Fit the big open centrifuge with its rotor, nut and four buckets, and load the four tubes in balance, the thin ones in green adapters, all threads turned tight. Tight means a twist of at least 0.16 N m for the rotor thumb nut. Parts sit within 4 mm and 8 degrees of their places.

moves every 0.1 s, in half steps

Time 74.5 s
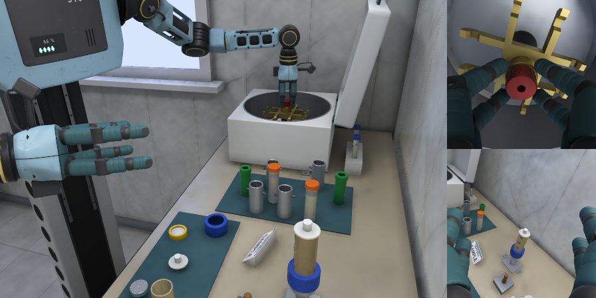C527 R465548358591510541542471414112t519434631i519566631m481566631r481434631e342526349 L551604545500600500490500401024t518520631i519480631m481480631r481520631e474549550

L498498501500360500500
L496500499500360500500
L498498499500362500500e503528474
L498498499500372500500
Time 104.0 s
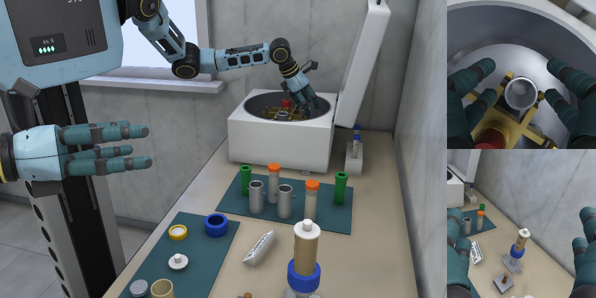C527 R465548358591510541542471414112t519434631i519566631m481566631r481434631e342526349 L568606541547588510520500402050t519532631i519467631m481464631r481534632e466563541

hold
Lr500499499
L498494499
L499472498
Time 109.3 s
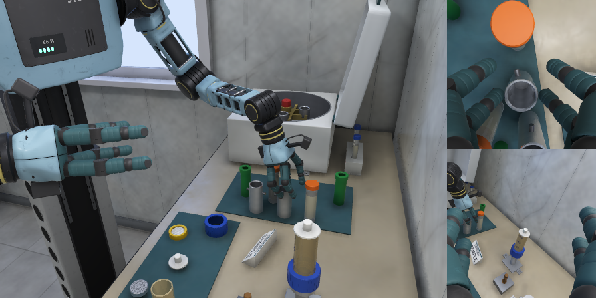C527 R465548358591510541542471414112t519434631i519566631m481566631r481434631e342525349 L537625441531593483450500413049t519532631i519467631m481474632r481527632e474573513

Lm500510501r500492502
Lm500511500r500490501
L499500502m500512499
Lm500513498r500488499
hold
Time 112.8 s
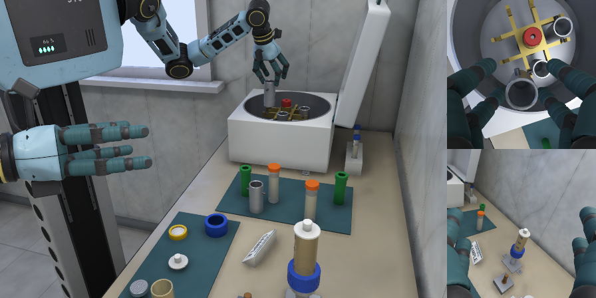C527 R465548358591510541542471414112t519434631i519566631m481566631r481434631e342526349 L536579537523594527577499436049t519532631i519467631m481476635r481525635e460564544

L465550567502472501500e450512501
L479536540502484501500
L489520518
hold
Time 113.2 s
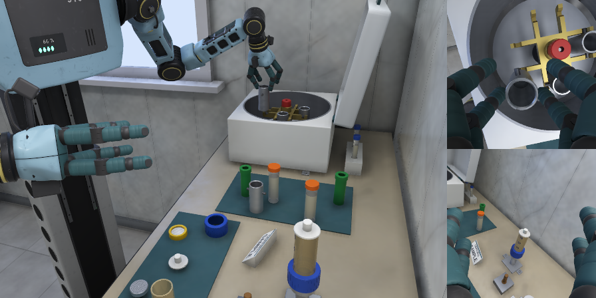C527 R465548358591510541542471414112t519434631i519566631m481566631r481434631e342526349 L532586545519593530584500446049t519532631i519467631m481476635r481525635e453565544

hold
hold
hold
hold
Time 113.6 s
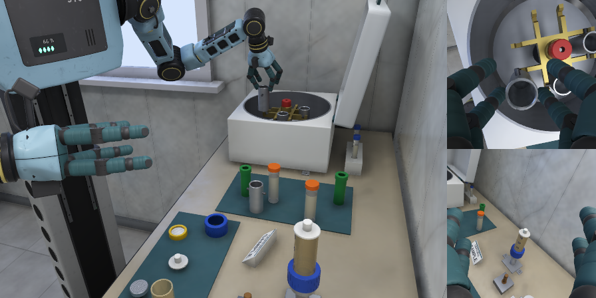C527 R465548358591510541542471414112t519434631i519566631m481566631r481434631e342526349 L532586545519593530584500446049t519532631i519467631m481476635r481525635e453565544

hold
L496498499
hold
hold
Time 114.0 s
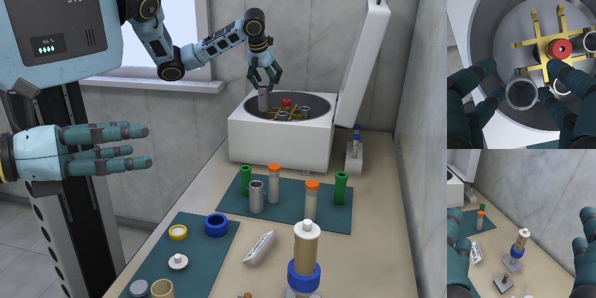C527 R465548358591510541542471414112t519434631i519566631m481566631r481434631e342526349 L532586545519593530584500446049t519532631i519467631m481476635r481525635e453565544

hold
L507496519499500498500
L515494535496500493500
L523494547496500491500
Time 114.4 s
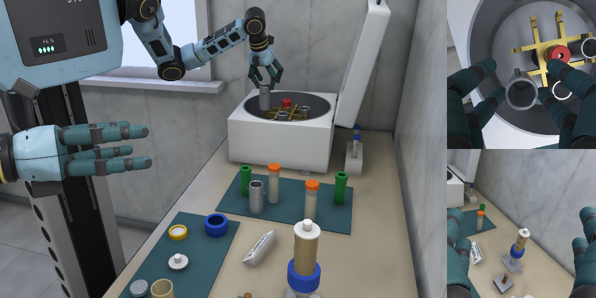C527 R465548358591510541542471414112t519434631i519566631m481566631r481434631e342526349 L534586548521593529584498446049t519532631i519467631m481476635r481525635e453565544

L524496550497502489500
L517504536
L507514519
L500522506e489502501
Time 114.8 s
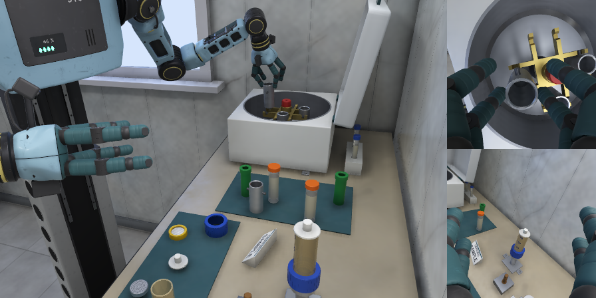C527 R465548358591510541542471414112t519434631i519566631m481566631r481434631e342526349 L537587554525593528583494445049t519532631i519467631m481476635r481525635e452565544

L498526501e489502501
L498526499e490502499
L496530501e489504495
L498540499e488506493
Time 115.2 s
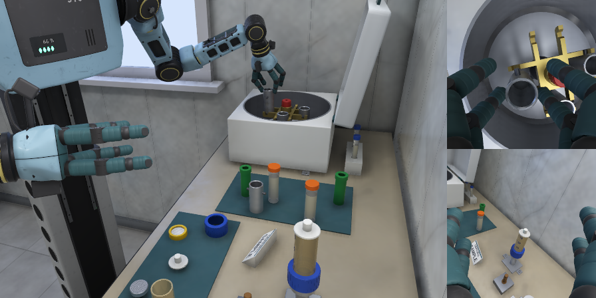C527 R465548358591510541542471414112t519434631i519566631m481566631r481434631e342526349 L537592554525593528583494445049t519532631i519467631m481476635r481525635e451566544

L498554499e486510492
L498562499e484510490
L496562499e485510488
L496552499e486508490
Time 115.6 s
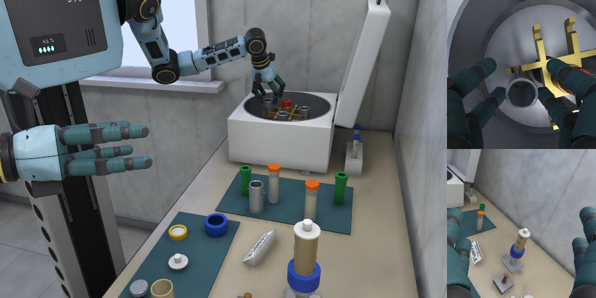C527 R465548358591510541542471414112t519434631i519566631m481566631r481434631e342525349 L537602554525593528583494445049t519532631i519467631m481476635r481525635e448567542

L496540499
L496522499
hold
hold
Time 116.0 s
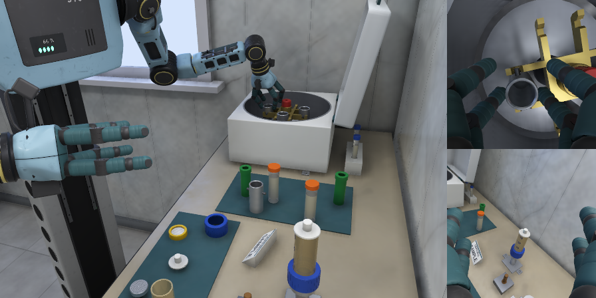C527 R465548358591510541542471414112t519434631i519566631m481566631r481434631e342526349 L536607554525593528583494445049t519532631i519467631m481476635r481525635e447568541

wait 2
Lm500506499r500494499
Lm500501500r500501500
Lt500502500i500498500m500498500r500502500
Lt500505500i500495500m500496499r500504499
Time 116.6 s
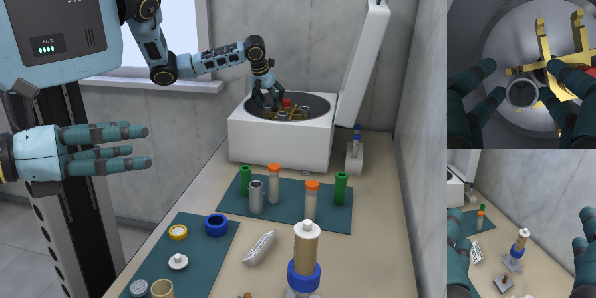C527 R465548358591510541542471414112t519434631i519566631m481566631r481434631e342526349 L536607554525593528583494445050t519533631i519467631m481475635r481527635e447568541

Lt500505500m500490498r500508498
Lt500501500i500499500m500489497r500511496
Lt500496500i500504500m500493497r500506497
Li500504500m500498498r500501498
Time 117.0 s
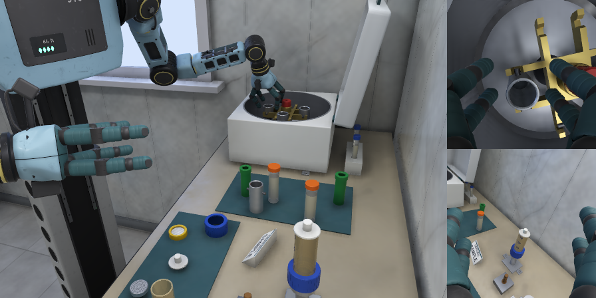C527 R465548358591510541542471414112t519434631i519566631m481566631r481434631e342526349 L536607554525593528583494445052t519534631i519466631m481465632r481535632e447568541

Lm500502499r500498499
Lr500497499
hold
hold
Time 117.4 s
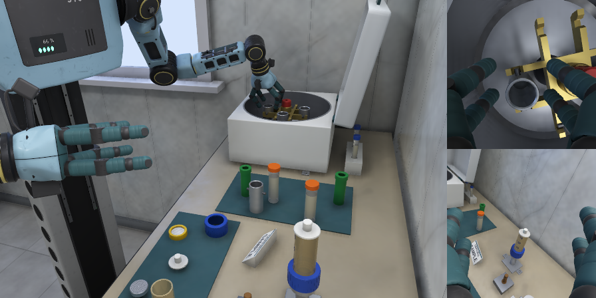C527 R465548358591510541542471414112t519434631i519566631m481566631r481434631e342526349 L536607554525593528583494445049t519532631i519467631m481467631r481533631e447568541

hold
hold
hold
hold
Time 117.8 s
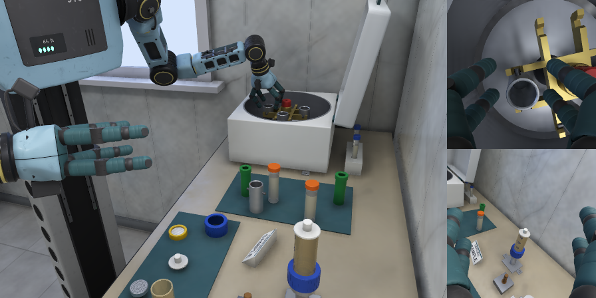C527 R465548358591510541542471414112t519434631i519566631m481566631r481434631e342526349 L536607554525593528583494445049t519532631i519467631m481467631r481532631e447568541

hold
hold
L501474498
L502448492501500502500
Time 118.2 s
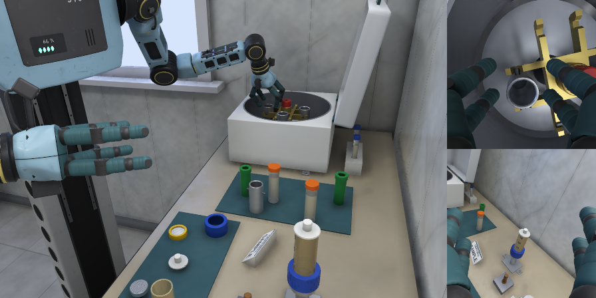C527 R465548358591510541542471414112t519434631i519566631m481566631r481434631e342526349 L536606553525593528583494445049t519532631i519467631m481467631r481532631e447568541

L510428472503504503500
L516428448505506503500e544488508
L524448417505510503500e552492499
L529468392505514503500e558496491
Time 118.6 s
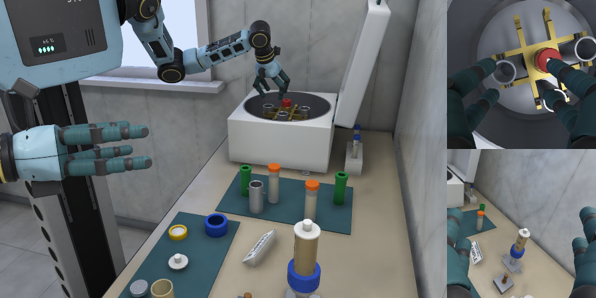C527 R465548358591510541542471414112t519434631i519566631m481566631r481434631e342526349 L539595546525592530582497442049t519532631i519467631m481467631r481532631e453567542

L527484375505516503500e560500479
L523492367506518502500e557502472
L515498365504520501500e552504466
L508500363502520499500
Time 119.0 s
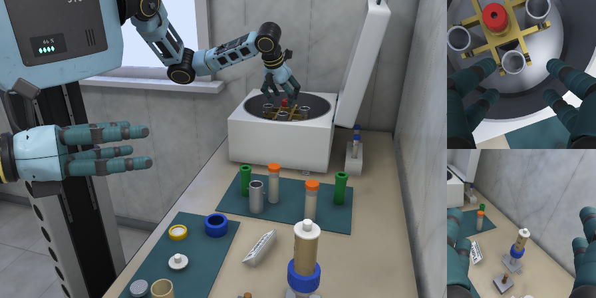C527 R465548358591510541542471414112t519434631i519566631m481566631r481434631e342526349 L544593524526591531576500435049t519532631i519467631m481467631r481532631e463567538

L499504363501520498500e532524436
L489508363501520496500e514540410
L480516364501520496500e494550393
L472522366501522496500e477550386
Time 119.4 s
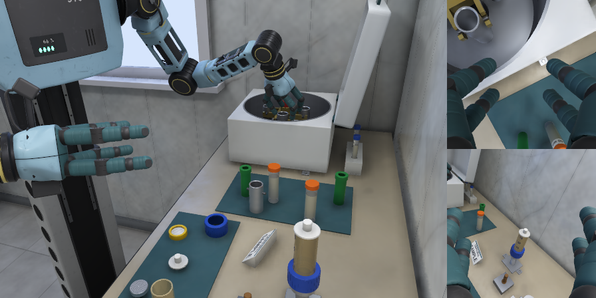C527 R465548358591510541542471414112t519434631i519566631m481566631r481434631e342525349 L543595501531590529568501426049t519532631i519467631m481467631r481532631e467572525

L462528370501522496500e458546385
L453530374501520496500e446538386
L441530379501520496500e432530391
L435530381501520496500e420522396
